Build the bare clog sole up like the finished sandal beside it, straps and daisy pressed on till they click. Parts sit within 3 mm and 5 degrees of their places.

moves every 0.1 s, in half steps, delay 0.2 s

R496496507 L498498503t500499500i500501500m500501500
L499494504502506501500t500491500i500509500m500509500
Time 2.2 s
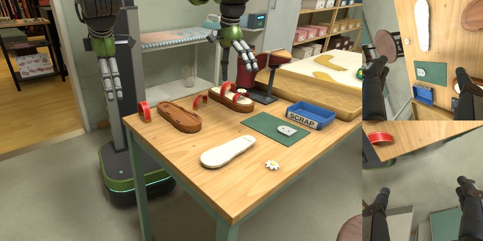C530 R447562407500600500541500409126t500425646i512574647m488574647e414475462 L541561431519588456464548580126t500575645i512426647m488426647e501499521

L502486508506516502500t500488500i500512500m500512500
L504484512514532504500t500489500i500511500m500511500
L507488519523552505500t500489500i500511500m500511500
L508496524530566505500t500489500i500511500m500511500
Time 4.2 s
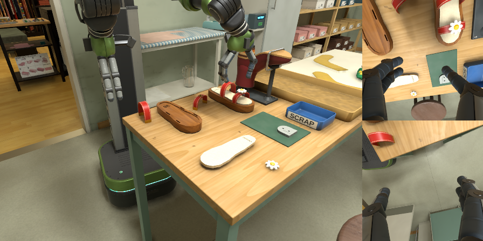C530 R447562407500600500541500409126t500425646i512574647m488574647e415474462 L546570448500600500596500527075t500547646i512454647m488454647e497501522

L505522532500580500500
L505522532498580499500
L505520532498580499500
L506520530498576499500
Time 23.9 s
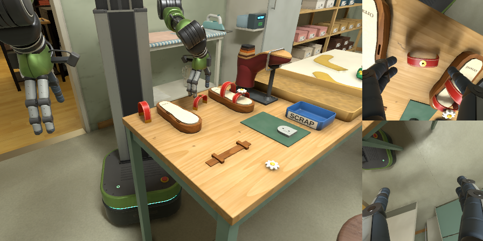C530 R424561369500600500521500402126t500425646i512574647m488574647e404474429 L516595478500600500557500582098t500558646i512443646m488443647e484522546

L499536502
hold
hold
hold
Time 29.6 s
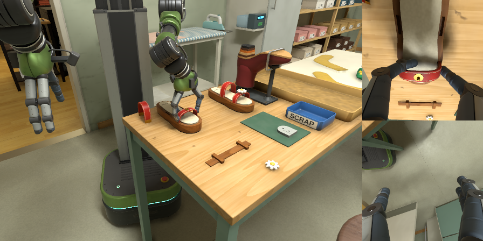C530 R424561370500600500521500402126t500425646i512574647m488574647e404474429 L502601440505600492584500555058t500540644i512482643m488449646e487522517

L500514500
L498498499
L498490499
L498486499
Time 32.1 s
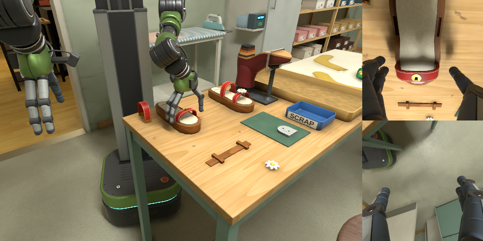C530 R424562369500600500521500402126t500425646i512574647m488574647e404474429 L502602440505600493584500555123t500562645i512419640m488425646e487522517

L474450511496472505500i500513503m500512500
L459448518491456507500i500507501m500505500
L444456523480442514500i500502501m500501500
L438464527469434520500i500502500m500502500
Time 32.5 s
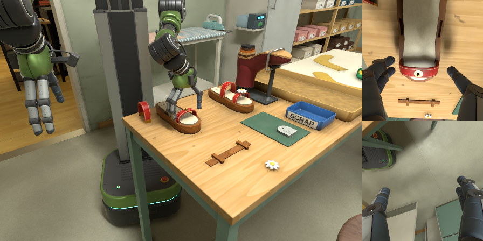C530 R424562369500600500521500402126t500425646i512574647m488574647e404474429 L501597440505600493581501559100t500557645i512441646m488440647e487522518

L433472528463430522500
L433476528466428526500i500501500
L433480528473428526500
L432482525481428527500
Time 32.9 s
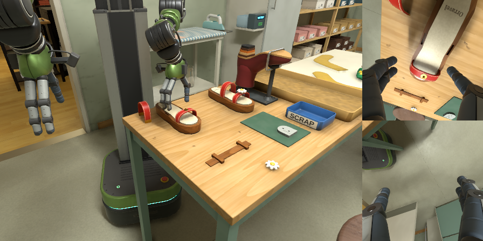C530 R424562369500600500521500402126t500425646i512574647m488574647e404474429 L492591443501598480557516581097t500557645i512444646m488443647e487523526

L432484525487430527500
L430484524495430528500
L430484524502428527500
L430484524510428523500
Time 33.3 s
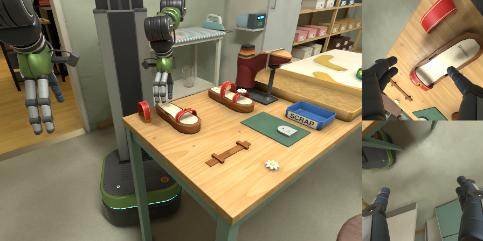C530 R424561369500600500521500402126t500425646i512574647m488574647e404474429 L481588446498594467519533592096t500557645i512444646m488444647e488523535

L430488524516428519500
L434494521523430518500
L439502519529436513500
L449510515532446510500
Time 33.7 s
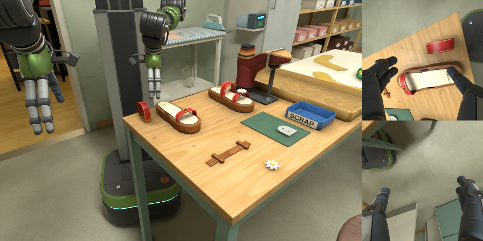C530 R424561369500600500521500402126t500425646i512574647m488574647e404474429 L470586450499595469479530593096t500557645i512444646m488444647e489523537

L464520510529462507500
L480528507525478503500
L490524505
hold
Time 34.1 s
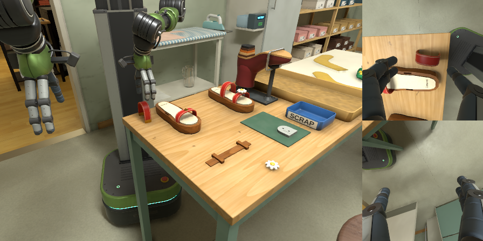C530 R424561369500600500521500402126t500425646i512574647m488574647e404474429 L462587453501599484449514585096t500557645i512444646m488444647e488523531

hold
hold
hold
L501516498504506500500t500495500i500505500m500504500
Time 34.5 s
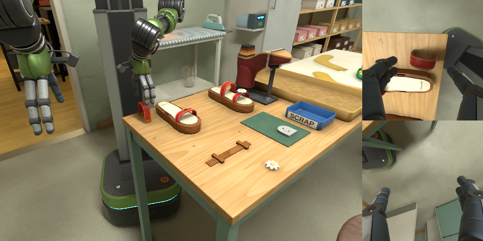C530 R424562369500600500521500402126t500425646i512574647m488574647e404474429 L460590453501600490445508583096t500557645i512444646m488444647e487523528

L501536496506512500500m500505500
L502558494511516500500t500498500i500501500m500501500
L502572494513514501500t500490500i500508500m500508500
L501568496513510501500t500499500i500501500m500502500
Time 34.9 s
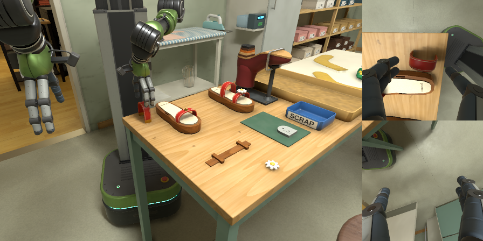C530 R424561369500600500521500402126t500425646i512574647m488574647e404474429 L461594453500600493448506585089t500553645i512448646m488447647e487523526

L502556501511504500500
L501534503i500498500
hold
hold
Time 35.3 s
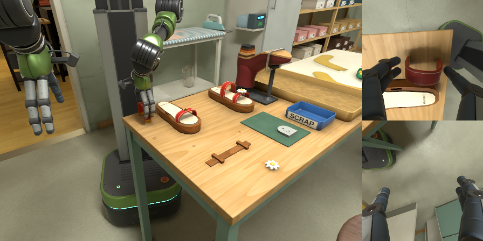C530 R424562369500600500521500402126t500425646i512574647m488574647e404474429 L461604452500600499453501588084t500551645i512450646m488450647e485523519

hold
hold
Lt500495500i500505500m500504500
Lm500505500
Lt500495500i500505500m500505500
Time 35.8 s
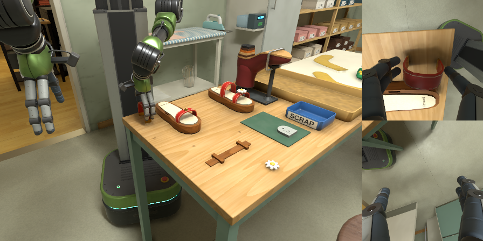C530 R424562369500600500521500402126t500425646i512574647m488574647e404474429 L461605452500600500453500588085t500552645i512449646m488450647e485522518

Lt500495500i500505500m500505500
Lt500495500i500505500m500505500
Lt500495500i500505500m500505500
Lt500495500i500505500m500505500
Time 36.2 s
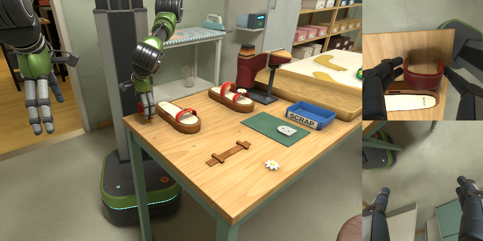C530 R424562369500600500521500402126t500425646i512574647m488574647e404474429 L461605452500600500453500588073t500545645i512456646m488455647e485522518

Lt500499500i500501500m500501500
Lt500489499i500508500m500508500
Lt500478496i500516498m500516498
L499496502t500471493i500522496m500522496
L501476503500496500500i500522496m500522496
L506454502500490500500t500472494i500524496m500524496
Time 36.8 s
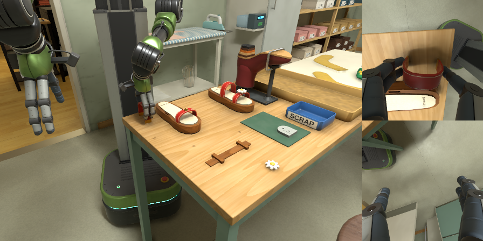C530 R424562369500600500521500402126t500425646i512574647m488574647e404474429 L461605452500600500453500588066t500541645i512458647m488458647e485522518

L517436500500470500500
L529430503500450500500
L540436503500432500500
L544446502500424500500
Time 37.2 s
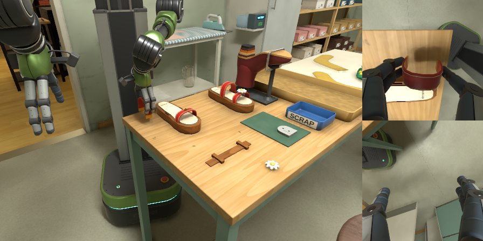C530 R424562369500600500521500402126t500425646i512574647m488574647e404474429 L462599452500600500445500584065t500540645i512458646m488458647e486523520

L547458501500420500500
L549466502500418500500
L547470501500418500500
L546474503500416500500
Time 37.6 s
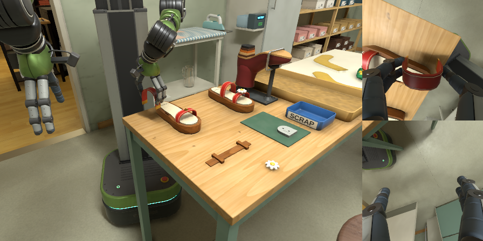C530 R424562369500600500521500402126t500425646i512574647m488574647e404474429 L469590452500600500417500556065t500540645i512458646m488458647e487523527

L546478503500418500500
L546482503500418500500
L546486503500418500500
L546488503500418500500
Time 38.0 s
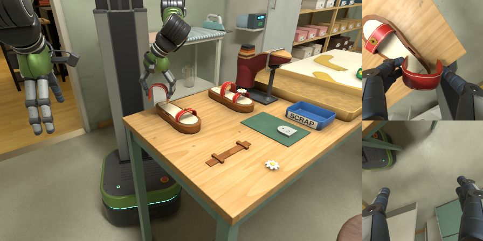C530 R424562369500600500521500402126t500425646i512574647m488574647e404474429 L477587452500600500401500514065t500540645i512458646m488458647e488523535

L547492501498420499500
L544500502499422497500
L540514501499430497500
L533526502498438499500
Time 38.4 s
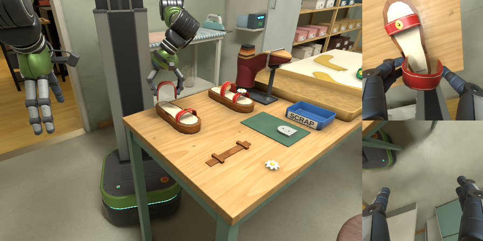C530 R424561369500600500521500402126t500425646i512574647m488574647e404474429 L484585452499600500405500470065t500540645i512458646m488458647e486523541

L525538501498456499500
L514542503
L506532502
hold
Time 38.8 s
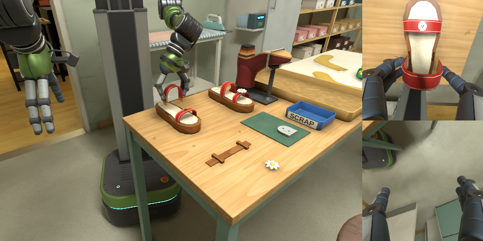C530 R424561369500600500521500402126t500425646i512574647m488574647e404474429 L489589452500600500419500442065t500540645i512458646m488458647e484522546

hold
hold
L499500502
hold
